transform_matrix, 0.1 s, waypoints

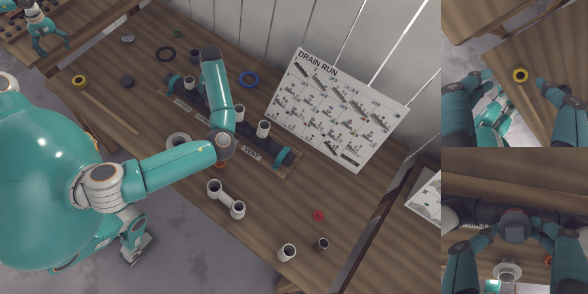R 597 -163 100, 1 0 -100, 20 -98 0, 47, tips 0 -33 145, 12 31 146, -12 31 146. L 362 438 163, 0 -1 -100, 87 -50 0, 71, tips 0 45 145, 12 -44 146, -12 -44 147. Base. Camera 54 -629 1101, 36 28 -89, 62 -78 1
right matrix: 0.979 0.202 0.005 0.597 0.202 -0.979 0.005 -0.163 0.006 -0.004 -1.000 0.100; gripper: 0.047; thumb: 0.000 -0.033 0.145; index: 0.012 0.031 0.146; middle: -0.012 0.031 0.146
left matrix: 0.496 0.868 0.002 0.362 0.868 -0.496 -0.006 0.438 -0.004 0.005 -1.000 0.163; gripper: 0.071; thumb: 0.000 0.045 0.145; index: 0.012 -0.044 0.146; middle: -0.012 -0.044 0.147
base: 0.000 0.000 0.000

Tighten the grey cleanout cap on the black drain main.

right matrix: 0.986 0.168 0.006 0.600 0.168 -0.986 0.003 -0.165 0.006 -0.001 -1.000 0.098; gripper: 0.032; thumb: 0.000 -0.019 0.142; index: 0.012 0.021 0.144; middle: -0.012 0.021 0.144
left matrix: 0.489 0.872 0.001 0.363 0.872 -0.489 -0.006 0.437 -0.005 0.003 -1.000 0.163; gripper: 0.072
